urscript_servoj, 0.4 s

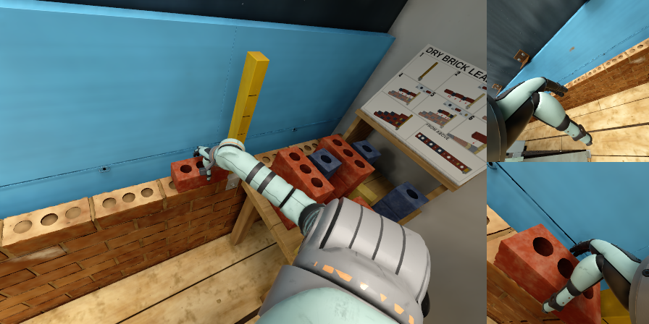R joints 8 42 10 96 43 -63 45, 500 -486 639, 10 2 -99, 92 -39 9, 81, tips 12 -16 100, 18 95 101, 3 95 102. L joints -64 82 118 114 145 -106 48, 318 457 1120, 0 0 -100, -100 0 0, 81, tips 13 10 103, 18 -89 104, 3 -90 105. Torso joints 138. Base. Head -55 38. Camera 182 -71 1245, 27 -65 -71, -79 -57 22
servoj([0.1473, 0.7249, 0.1664, 1.6807, 0.7567, -1.0988, 0.7873]) # right
rq_move(0) # right
set_thumb([0.012, -0.016, 0.100]) # right
set_index([0.018, 0.095, 0.101]) # right
set_middle([0.003, 0.095, 0.102]) # right
servoj([-1.1198, 1.4244, 2.0629, 1.9968, 2.5372, -1.8420, 0.8388]) # left
rq_move(0) # left
set_thumb([0.013, 0.010, 0.103]) # left
set_index([0.018, -0.089, 0.104]) # left
set_middle([0.003, -0.090, 0.105]) # left
set_torso([0.138])
set_base([0.000, 0.000, 0.0000])
set_head([-0.9595, 0.6619])

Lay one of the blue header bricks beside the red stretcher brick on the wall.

servoj([0.0430, 0.7638, 0.2563, 1.9007, 0.8427, -1.2601, 0.9043]) # right
set_thumb([0.012, -0.021, 0.098]) # right
set_index([0.018, 0.100, 0.099]) # right
set_middle([0.003, 0.100, 0.099]) # right
servoj([-1.1195, 1.4232, 2.0637, 1.9970, 2.5383, -1.8427, 0.8386]) # left
set_base([0.000, 0.000, 0.0005])
